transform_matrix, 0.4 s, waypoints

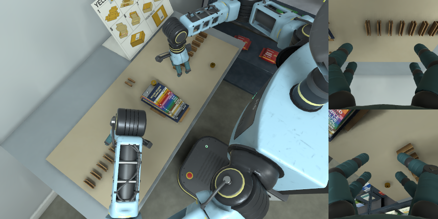R 429 -139 961, -8 -13 -99, 81 -59 1, 44, tips 18 -30 131, 19 30 131, -19 30 131, -19 -30 131. L 432 239 1019, 34 1 -94, -1 100 1, 98, tips 19 57 131, 19 -57 131, -19 -57 132, -19 57 131. Base. Camera 195 328 1674, 23 -34 -91, -83 -55 -1
right matrix: 0.583 0.808 -0.083 0.429 0.798 -0.589 -0.129 -0.139 -0.154 0.009 -0.988 0.961; gripper: 0.044; thumb: 0.018 -0.030 0.131; index: 0.019 0.030 0.131; middle: -0.019 0.030 0.131; ring: -0.019 -0.030 0.131
left matrix: -0.940 -0.005 0.342 0.432 -0.003 1.000 0.008 0.239 -0.342 0.006 -0.940 1.019; gripper: 0.098; thumb: 0.019 0.057 0.131; index: 0.019 -0.057 0.131; middle: -0.019 -0.057 0.132; ring: -0.019 0.057 0.131
base: 0.000 0.000 0.000

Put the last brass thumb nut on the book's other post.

right matrix: -0.317 0.946 0.063 0.393 0.930 0.323 -0.176 -0.218 -0.186 0.002 -0.982 0.948
left matrix: -0.940 -0.006 0.342 0.432 -0.003 1.000 0.009 0.238 -0.342 0.007 -0.940 1.019; thumb: 0.019 0.058 0.131; middle: -0.019 -0.057 0.131
